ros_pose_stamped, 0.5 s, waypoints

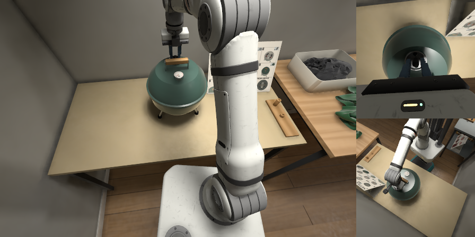R 625 207 1053, 0 0 -100, 19 -98 0, 25. Camera -6 154 1490, 54 3 -84, 6 -100 0
pose: {position: {x: 0.6247, y: 0.2074, z: 1.0530}, orientation: {x: 0.996, y: 0.094, z: 0.002, w: 0.001}}
gripper: {position: 0.0252}

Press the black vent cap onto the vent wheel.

pose: {position: {x: 0.6242, y: 0.2074, z: 1.0685}, orientation: {x: 0.996, y: 0.095, z: 0.001, w: 0.001}}
gripper: {position: 0.0343}
